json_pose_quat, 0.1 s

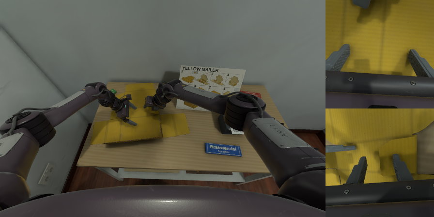R 612 83 51, 29 43 -86, 11 -90 -42, 48. L 571 175 18, 7 -51 -86, -99 -13 0, 110. Base. Head 0 54. Camera 127 2 719, 58 0 -81, 0 -100 0
{"right": {"position": [0.612, 0.083, 0.051], "rotation": [0.220, -0.963, -0.022, -0.155], "gripper": 0.048}, "left": {"position": [0.571, 0.175, 0.018], "rotation": [0.176, 0.723, -0.637, 0.201], "gripper": 0.110}, "base": [0.000, 0.000, 0.000], "head": [0.001, 0.949]}

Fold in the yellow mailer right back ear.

{"right": {"position": [0.612, 0.086, 0.034], "rotation": [0.221, -0.963, -0.022, -0.155], "gripper": 0.045}, "left": {"position": [0.566, 0.174, 0.005], "rotation": [0.172, 0.723, -0.640, 0.197]}, "head": [0.002, 0.950]}
